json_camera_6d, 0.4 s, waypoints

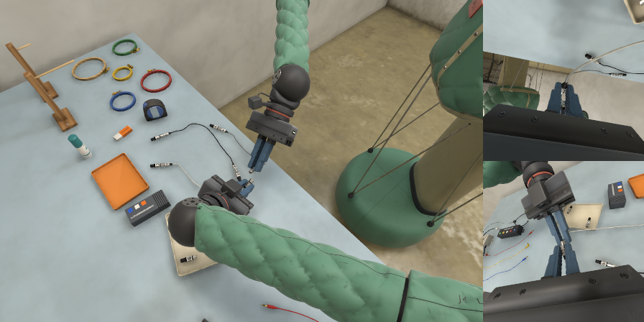R 34 10 690, -39 91 13, -76 -39 51, 9. L 11 62 696, 49 -24 84, -77 -58 28, 10. Camera 1527, -3 -54 -84
{"right": {"position": [0.034, 0.010, 0.690], "rotation": [-0.520, -0.104, -0.848, -0.761, -0.395, 0.515], "gripper": 0.009}, "left": {"position": [0.011, 0.062, 0.696], "rotation": [-0.421, 0.780, 0.463, -0.766, -0.579, 0.278], "gripper": 0.010}}

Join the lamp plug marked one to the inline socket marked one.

{"right": {"position": [0.036, 0.029, 0.689], "rotation": [-0.733, -0.075, -0.676, -0.642, -0.252, 0.724], "gripper": 0.000}, "left": {"position": [0.004, 0.076, 0.682], "rotation": [-0.588, 0.703, 0.401, -0.699, -0.691, 0.187], "gripper": 0.000}}
